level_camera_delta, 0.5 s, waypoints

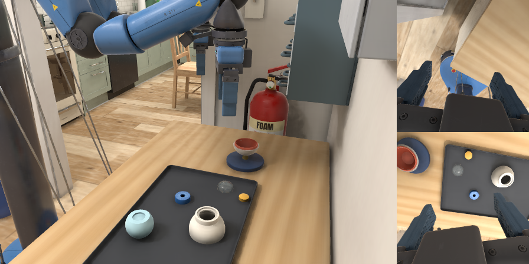R 61 229 652, 0 100 0, 1 0 -100, 94. L 7 262 1106, 0 100 0, 1 0 -100, 94. Base. Camera 473, 0 42 91, 100 0 0

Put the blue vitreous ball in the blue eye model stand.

R498499500500500500500 L498499500500500500500 B533498527
